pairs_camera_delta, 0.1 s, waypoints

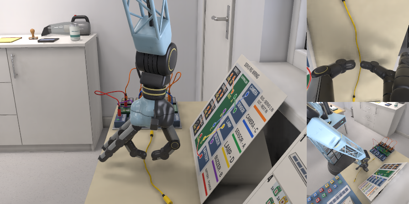R -13 151 889, -8 94 33, -100 -7 -2, 11, tips 0 -18 158, 30 120 161, 0 16 159, -30 120 161. Base. Camera 463, -2 -94 -33

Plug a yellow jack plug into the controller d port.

position x=+0 y=+0 z=+0 rotation rx=+0.2 ry=+0.2 rz=-0.4 grip=+3 thumb thumb_x=+0 thumb_y=-2 thumb_z=+0 index index_x=+0 index_y=+5 index_z=-4 middle middle_x=+0 middle_y=+2 middle_z=+1 ring ring_x=+0 ring_y=+5 ring_z=-4 | base forward=+0 left=+0 turn_left=+0.0
